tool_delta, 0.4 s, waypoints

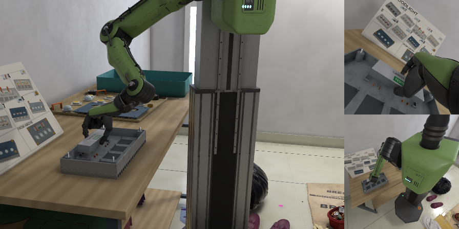R -242 403 1081, -26 97 4, -95 -26 20, 22, tips 16 21 124, 16 70 125, 6 45 62, -10 43 56. Base. Camera 461, 0 28 96, 100 -2 0

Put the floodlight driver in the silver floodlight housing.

R500498504501500500485t503526493i502476492m500500500r500500500 B500500500
